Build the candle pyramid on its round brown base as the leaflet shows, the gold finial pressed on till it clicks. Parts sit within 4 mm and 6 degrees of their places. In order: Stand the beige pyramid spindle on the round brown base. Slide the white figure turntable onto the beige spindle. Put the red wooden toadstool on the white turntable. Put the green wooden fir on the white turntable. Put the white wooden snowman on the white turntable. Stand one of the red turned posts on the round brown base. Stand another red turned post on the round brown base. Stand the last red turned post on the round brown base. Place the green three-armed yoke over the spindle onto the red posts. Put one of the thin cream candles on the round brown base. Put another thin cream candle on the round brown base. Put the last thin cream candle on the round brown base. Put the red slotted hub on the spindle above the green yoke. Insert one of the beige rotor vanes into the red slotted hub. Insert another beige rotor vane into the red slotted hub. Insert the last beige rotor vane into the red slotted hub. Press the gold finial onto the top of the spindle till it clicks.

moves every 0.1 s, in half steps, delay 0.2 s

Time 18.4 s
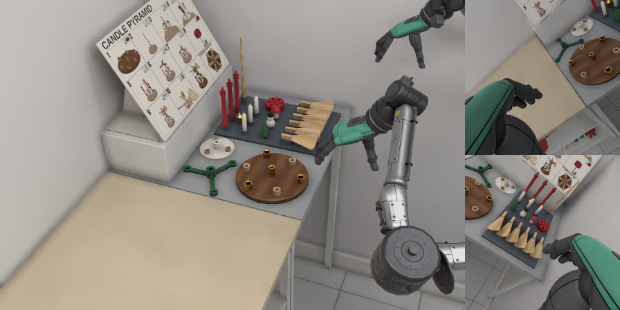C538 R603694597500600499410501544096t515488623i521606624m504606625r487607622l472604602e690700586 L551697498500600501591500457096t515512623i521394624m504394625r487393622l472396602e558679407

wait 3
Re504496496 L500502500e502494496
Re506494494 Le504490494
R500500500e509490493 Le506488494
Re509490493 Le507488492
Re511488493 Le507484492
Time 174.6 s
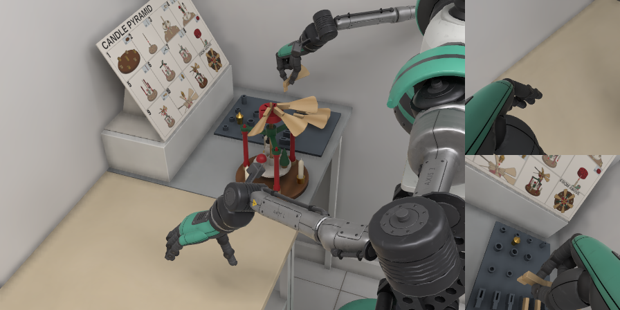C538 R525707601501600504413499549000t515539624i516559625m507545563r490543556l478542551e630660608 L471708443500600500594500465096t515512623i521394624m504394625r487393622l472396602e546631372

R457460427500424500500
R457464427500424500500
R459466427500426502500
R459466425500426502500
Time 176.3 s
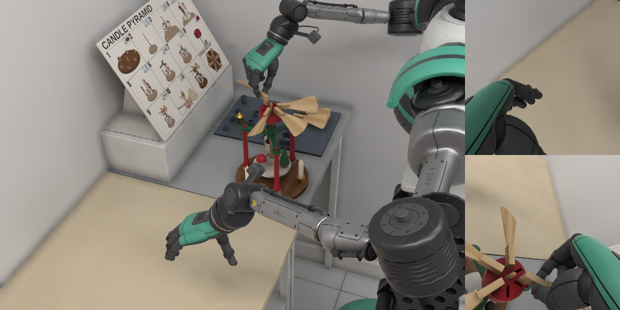C538 R507696569494600502419496441000t515539624i516559625m507545563r490543556l478542551e608666605 L471708443500600500593500465096t515512623i521394624m504394625r487393622l472396602e546631372

R500510502498500502500
R498512500
R498512500
R498512500
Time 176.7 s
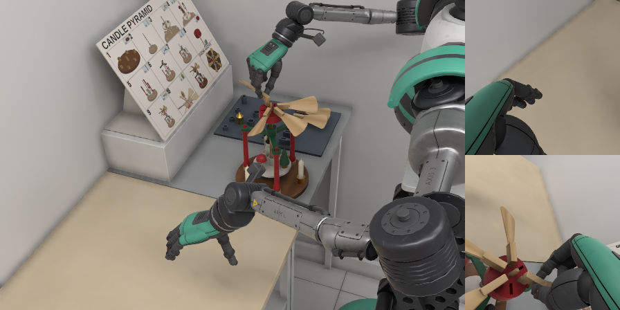C538 R508698569490599499419491443000t515539624i516559625m507545563r490543556l478542551e611667605 L471708443500600500594500465096t515512623i521394624m504394625r487393622l472396602e546631372

R500510500
R502510500
R500508500
hold
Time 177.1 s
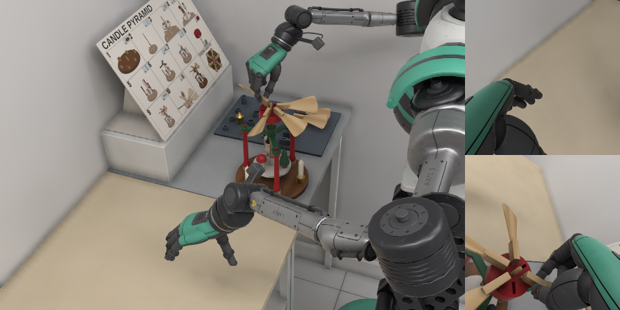C538 R507701569490599499419491443000t515539624i516558625m507545563r490543556l478542551e611668605 L471708443500600500594500465096t515512623i521394624m504394625r487393622l472396602e546631372

R500500500
hold
Rt502513496
Rt501506498i501494498
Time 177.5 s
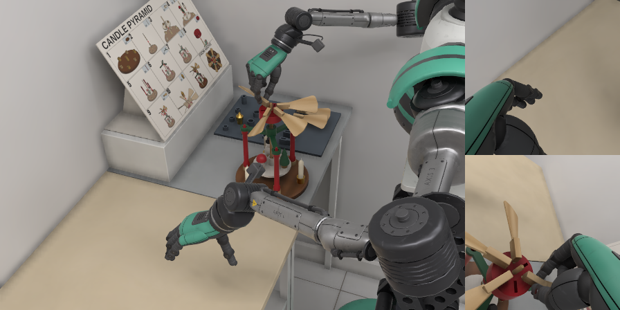C538 R507701569490599499419491443000t515539624i516558625m507545563r490543556l478542551e611668605 L471708443500600500593500465096t515512623i521394624m504394625r487393622l472396602e546631372

R500498500t500499500i500501500
hold
R500498500t500499500i500502500
R500498500t500498500i500502500
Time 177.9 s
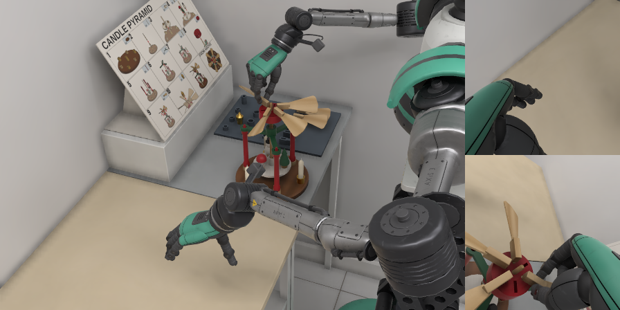C538 R507701569490599499419491443001t515537624i516560625m507545563r490543556l478542551e611668605 L471708443500600500593500465096t515512623i521394624m504394625r487393622l472396602e546631372

Rt500497500i499503500
R500498500
Rt500496500i499501500m500498503r500498504l501498503
R500490500m500499503l500499503
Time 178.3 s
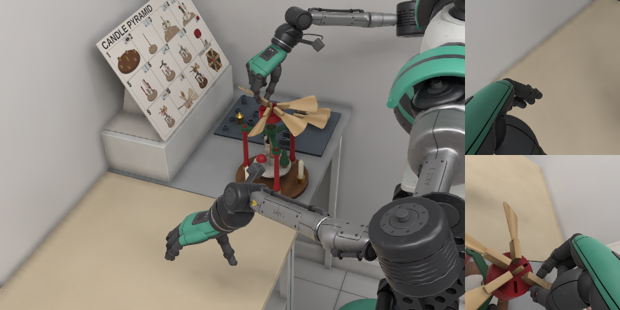C538 R507701569490599499419491443005t515535624i515563625m507545563r490543556l478542551e611668605 L471708443500600500593500465096t515512623i521394624m504394625r487393622l472396602e546631372

R500476500i500499500m500499507r500498507l500499504
R502464502500502500500t500497500i500501500m500500504r500500504l500499502
R504458506500506500500r500500503l501498504
R509470517500518500500m500500502r500500502l501499504
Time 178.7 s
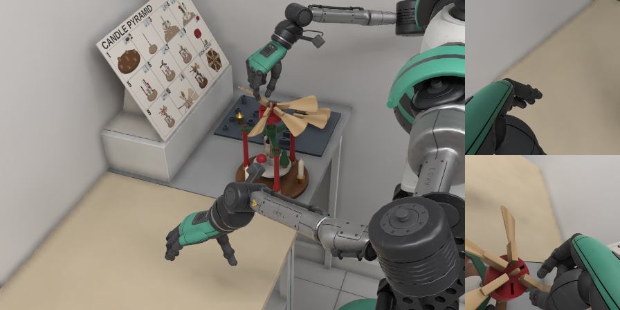C538 R507696570490599499418491443007t515531624i515563625m507543569r490541562l478540555e611666605 L471708443500600500593500465096t515512623i521394624m504394625r487393622l472396602e546631372

R516496529498534498500r500500502
R525518542498552498500m500500502r500500502l500500502
R530528554498564498500m500500502
R532530558498570498500m500500502r500499501
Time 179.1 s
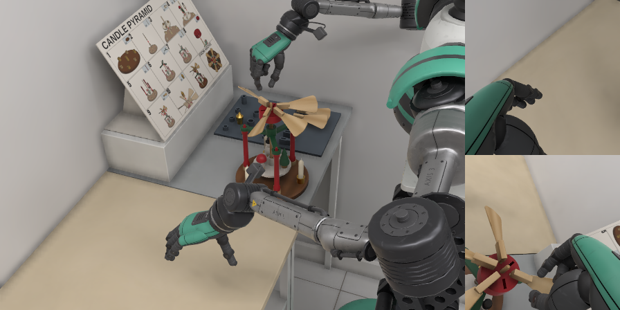C538 R511695576491600501407491465009t515530624i515564626m507543571r490541564l479539559e617663607 L471708443500600500593500465096t515512623i521394624m504394625r487393622l472396602e546631372

R532532558498572496500i500499500m500500502r500499501
R532536558500572496500m499500502
R532538560500572496500
R532542562500572496500
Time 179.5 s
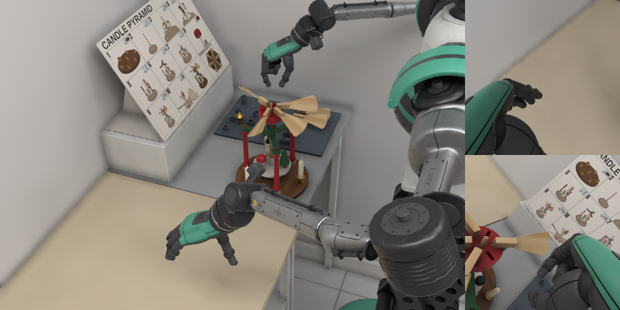C538 R518702589494600504402493518009t515530624i515564626m507543573r490540566l478539559e627661608 L471708443500600500593500465096t515512623i521394624m504394625r487393622l472396602e546631372

R532546562498572498500m500500501
R534550562498572498500
R534554562498574498500
R532560562498574498500
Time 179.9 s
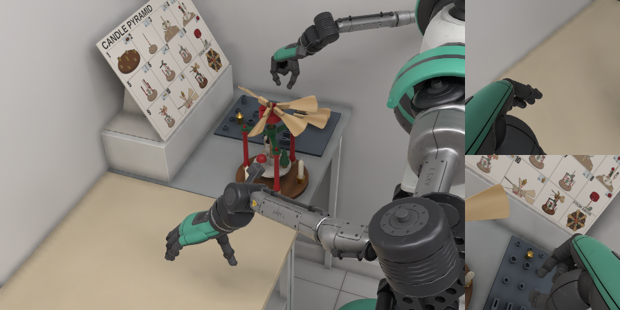C538 R527713604498600504430495571009t515530624i515564626m506543574r490540566l479539559e629666604 L471708443500600500594500465096t515512623i521394624m504394625r487393622l472396602e546631372

R532566560498572498500
R534570560498572498500
R534572560498572498500
R534574560498572498500
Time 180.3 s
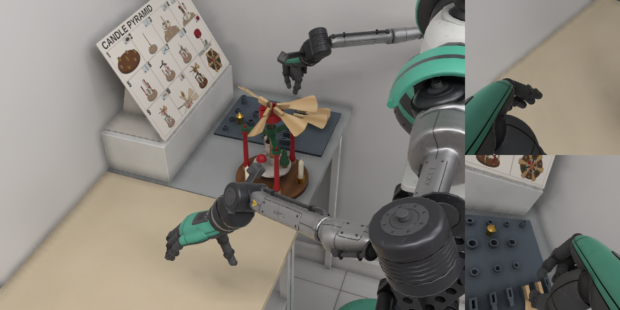C538 R534727618500600503477497597009t515530624i515564626m506543574r490540566l479539559e627676598 L471708443500600500593500465096t515512623i521394624m504394625r487393622l472396602e546631372

R534574562498572498500
R530566556498568500500e458526473
R525558546498558500500
R518548531498538500500
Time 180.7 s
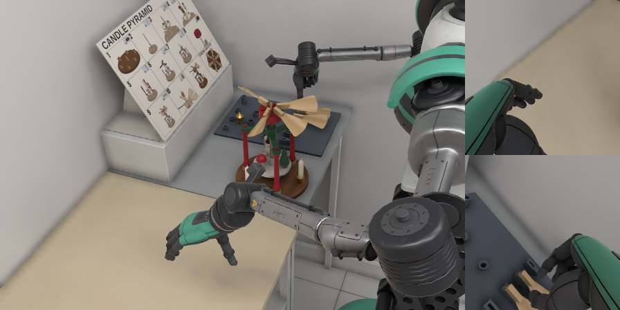C538 R541741629501600501523499597009t515530624i515564626m506543574r490540566l478539559e619684591 L471708443500600500593500465096t515512623i521394624m504394625r487393622l472396602e546631372

R509540515498520500500
R504524504
hold
hold
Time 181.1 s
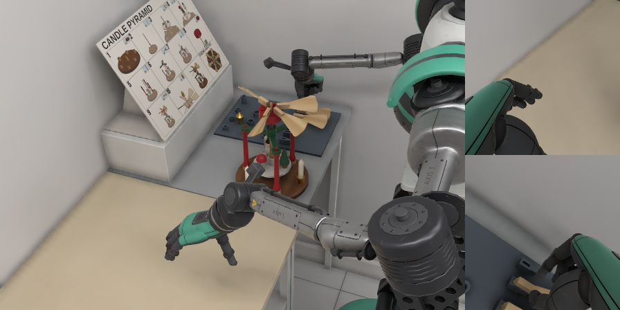C538 R543749633501600499541500591009t515530624i515564626m506543574r490540566l478539559e614686588 L471708443500600500593500465096t515512623i521394624m504394625r487393622l472396602e546630373

hold
R500502500
R500510500
R500518500500498502500
R500522498
